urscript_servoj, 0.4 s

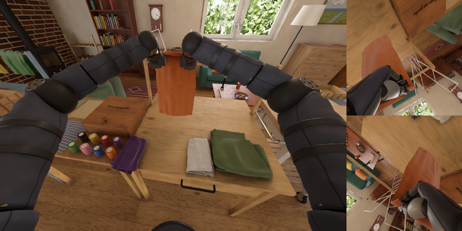R joints 100 16 -80 71 44 -73 -120, 776 -92 1278, 99 -6 12, 12 -1 -99, 0, tips 15 40 125, 22 52 126, 4 50 125, -13 48 122, -27 49 109. L joints 100 17 -80 66 49 -65 -129, 798 91 1279, 99 -6 11, -11 1 99, 0, tips 14 -44 125, 22 -54 127, 2 -53 127, -13 -48 122, -28 -49 109. Torso joints 718. Base. Head 0 41. Camera 135 0 1437, 75 0 -66, 0 -100 0
servoj([1.7467, 0.2873, -1.4011, 1.2319, 0.7719, -1.2710, -2.0905]) # right
rq_move(255) # right
set_thumb([0.015, 0.040, 0.125]) # right
set_index([0.022, 0.052, 0.126]) # right
set_middle([0.004, 0.050, 0.125]) # right
set_ring([-0.013, 0.048, 0.122]) # right
set_little([-0.027, 0.049, 0.109]) # right
servoj([1.7410, 0.3013, -1.3946, 1.1570, 0.8576, -1.1262, -2.2442]) # left
rq_move(255) # left
set_thumb([0.014, -0.044, 0.125]) # left
set_index([0.022, -0.054, 0.127]) # left
set_middle([0.002, -0.053, 0.127]) # left
set_ring([-0.013, -0.048, 0.122]) # left
set_little([-0.028, -0.049, 0.109]) # left
set_torso([0.718])
set_base([0.000, 0.000, 0.0000])
set_head([0.0000, 0.7221])

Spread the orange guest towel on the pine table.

servoj([1.6990, 0.1952, -1.4094, 0.9778, 0.7692, -1.1344, -2.1816]) # right
set_thumb([0.020, 0.079, 0.104]) # right
set_index([0.018, 0.028, 0.115]) # right
set_middle([0.005, 0.041, 0.120]) # right
set_ring([-0.013, 0.047, 0.122]) # right
servoj([1.6946, 0.1496, -1.3858, 0.8117, 0.9008, -0.9658, -2.4166]) # left
set_thumb([0.020, -0.085, 0.104]) # left
set_index([0.019, -0.030, 0.116]) # left
set_middle([0.005, -0.039, 0.119]) # left
set_ring([-0.012, -0.048, 0.122]) # left
set_little([-0.028, -0.048, 0.109]) # left
